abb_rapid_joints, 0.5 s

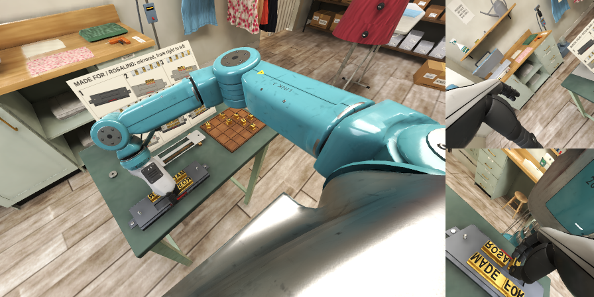R joints 90 12 -102 86 112 -89 -115, 377 -50 58, 13 -1 -99, -98 -12 -13, 13, tips 15 32 124, 24 59 126, 6 60 125. L joints 104 56 -51 94 75 -105 30, 504 352 420, 0 0 -100, -100 0 0, 96, tips 15 12 123, 21 -106 124, 4 -106 125. Torso joints 331. Base. Head -38 52. Camera 119 -46 519, 49 -38 -79, -61 -79 0
T_ROB_R: MoveAbsJ [90.4,11.7,-102.5,86.0,112.1,-89.1,-114.6], vmax, fine, tool0;
T_ROB_R: g_MoveTo 13.2;
T_ROB_R: Set_thumb [14.7,31.8,124.0];
T_ROB_R: Set_index [24.4,59.5,125.9];
T_ROB_R: Set_middle [6.3,60.4,124.9];
T_ROB_L: MoveAbsJ [104.1,56.3,-50.6,93.9,74.8,-105.1,30.1], vmax, fine, tool0;
T_ROB_L: g_MoveTo 96.0;
T_ROB_L: Set_thumb [15.2,12.0,123.1];
T_ROB_L: Set_index [21.2,-105.7,124.2];
T_ROB_L: Set_middle [4.1,-106.2,125.3];
Set_torso [330.5];
Set_base [0.0,0.0,0.0];
Set_head [-37.8,51.9];

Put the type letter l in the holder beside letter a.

T_ROB_R: MoveAbsJ [88.7,10.2,-103.6,83.3,111.1,-89.7,-115.6], vmax, fine, tool0;
T_ROB_R: g_MoveTo 0.4;
T_ROB_R: Set_thumb [16.1,43.0,120.6];
T_ROB_R: Set_index [22.4,51.4,122.9];
T_ROB_R: Set_middle [5.9,56.5,123.1];
Set_head [-37.7,51.9];
